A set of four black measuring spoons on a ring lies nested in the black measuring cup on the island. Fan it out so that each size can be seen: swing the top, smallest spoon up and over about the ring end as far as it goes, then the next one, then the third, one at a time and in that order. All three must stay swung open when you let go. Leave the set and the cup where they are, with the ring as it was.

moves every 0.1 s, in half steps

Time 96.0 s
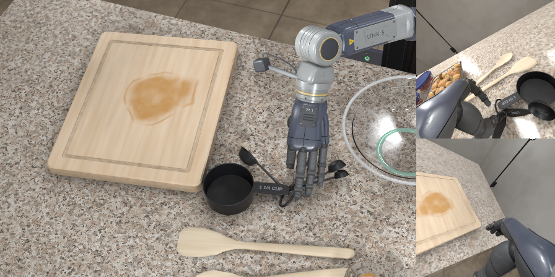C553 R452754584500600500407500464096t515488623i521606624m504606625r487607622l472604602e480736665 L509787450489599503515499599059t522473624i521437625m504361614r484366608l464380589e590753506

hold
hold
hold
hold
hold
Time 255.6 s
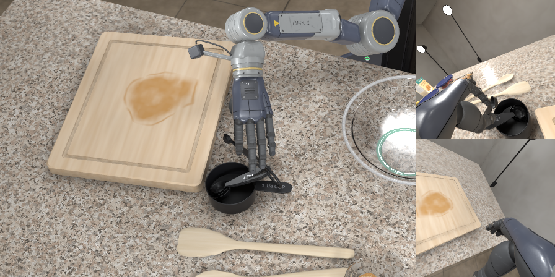C553 R452754584500600500407500464096t515488623i521606624m504606625r487607622l472604602e480736665 L483784458488595470489529595052t519467625i521438626m504361614r485366608l464380589e557775520

L539478512498504507500
L538486510497506520500
L540492507498508528500t502496500e558542498
L537496504499510532500t503494499
L533500505497512534500t504492499
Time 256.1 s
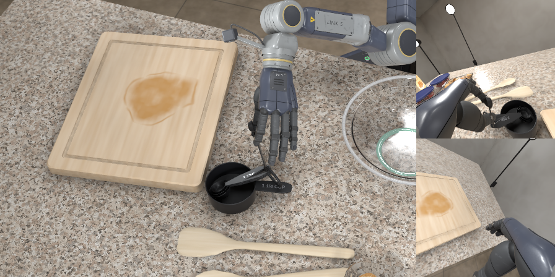C553 R452754584500600500407500464096t515488623i521606624m504606625r487607622l472604602e480736665 L493780460469590469490529595052t520466625i521438626m504361614r485366608l464380589e571785519

L530502504497510534500t503490498
L530502504497510534500t501490497
L528504502497510534500t499491497
L526506503497510534500
L523508502497510534500
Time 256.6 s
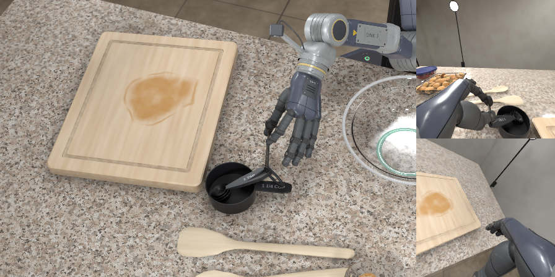C553 R452754584500600500407500464096t515488623i521606624m504606625r487607622l472604602e480736665 L499781460439574472490528595049t521463625i521435627m504361614r485366608l464380589e584800528

L521508500497510532500e536540538
L517506501498508528500e530530533
L500496500500500500500
L502496499
hold
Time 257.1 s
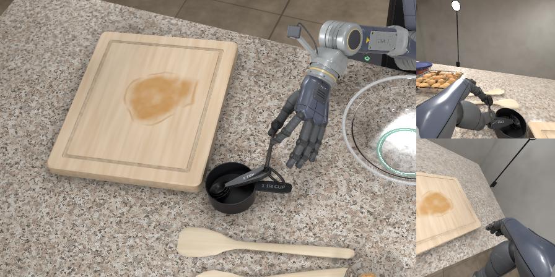C553 R452754584500600500407500464096t515488623i521606624m504606625r487607622l472604602e480736665 L501781460431567473490528596049t520462625i521435627m504361614r485366608l464380589e587804531

hold
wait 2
Le477512515
Le459520531
L501498502
hold
